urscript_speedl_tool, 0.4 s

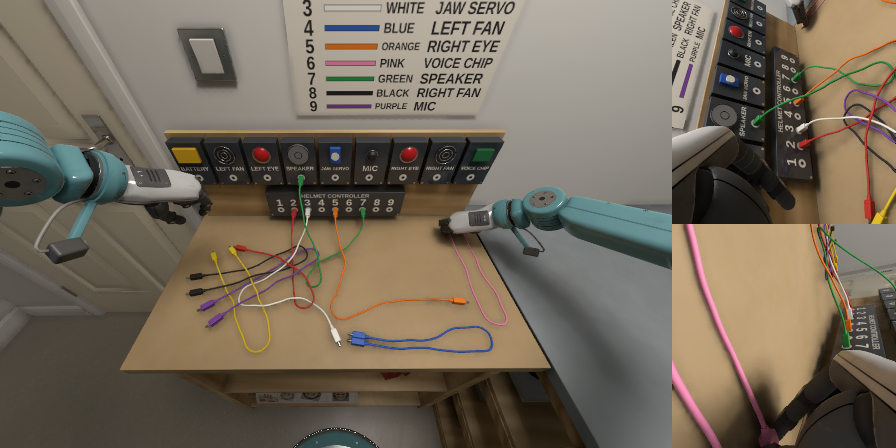R 315 480 448, 0 80 59, -100 0 -1, 0, tips 15 37 123, 17 57 125, 6 43 71. L -267 298 313, -24 91 35, -82 0 -57, 11, tips 16 -29 124, 15 -66 126, 6 -43 74. Base. Head 0 46. Camera 494, 0 72 70, 100 0 0

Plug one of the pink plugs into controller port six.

speedl(in_tool([0.000, 0.000, 0.000, 0.00, 0.00, 0.00]), a=5) # right
rq_move(255) # right
set_thumb([0.000, 0.003, 0.001]) # right
set_index([0.001, -0.005, 0.001]) # right
set_middle([0.000, 0.000, -0.010]) # right
speedl(in_tool([0.000, 0.000, 0.000, 0.00, 0.00, 0.00]), a=5) # left
rq_move(227) # left
set_thumb([0.000, 0.000, 0.000]) # left
set_index([0.000, 0.000, 0.000]) # left
set_middle([0.000, 0.000, 0.000]) # left
set_base([0.000, 0.000, 0.000])
set_head([0.00, 0.00])
